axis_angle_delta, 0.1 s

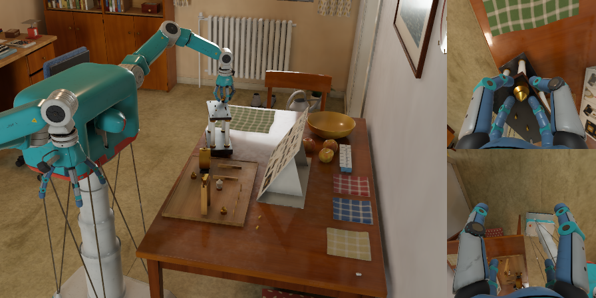R 360 -483 1209, -1 0 -100, -76 65 1, 126, tips 0 -73 123, 72 0 123, 0 72 123, -72 0 123. L 260 733 968, -1 0 -100, 75 66 -1, 38, tips 0 26 123, 25 0 123, 0 -25 123, -26 0 123. Base. Camera 1064 -1227 1847, -33 81 -48, 92 39 2

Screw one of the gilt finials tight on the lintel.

right position: 0.0 0.0 0.0
left position: 0.0 0.0 0.1; rotation: 0.02 0.01 1.00 29.5; gripper: 3.9; thumb: 0.0 0.0 0.0; index: 0.0 0.0 0.0; middle: 0.0 0.0 0.0; ring: 0.0 0.0 0.0
